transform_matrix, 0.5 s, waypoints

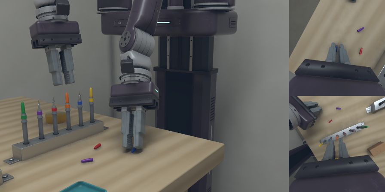R 524 37 139, 8 24 -97, 96 -28 0, 17. L 500 203 19, 45 25 -86, 27 -95 -14, 13. Camera 982 553 251, -81 -54 -22, -55 83 -1
right matrix: 0.274 0.959 0.075 0.524 0.929 -0.284 0.238 0.037 0.250 0.005 -0.968 0.139; gripper: 0.017
left matrix: 0.850 0.274 0.449 0.500 0.172 -0.952 0.255 0.203 0.497 -0.139 -0.856 0.019; gripper: 0.013

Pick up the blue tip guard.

left matrix: 0.850 0.279 0.446 0.499 0.175 -0.950 0.260 0.203 0.496 -0.143 -0.856 0.018; gripper: 0.007
